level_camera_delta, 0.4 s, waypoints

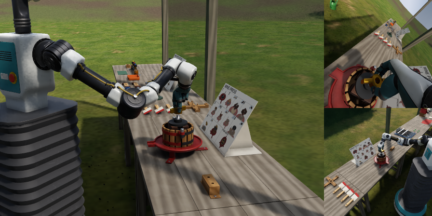R 72 465 1600, 0 100 0, -19 0 98, 30, tips 15 23 124, 24 68 126, 6 68 125, -10 42 56, -22 42 51. Base. Camera 684, 0 28 96, 100 1 0

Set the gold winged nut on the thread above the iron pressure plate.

R501510500500501500485t503527491i498485496m500486495r500500501l500500500 B500500500
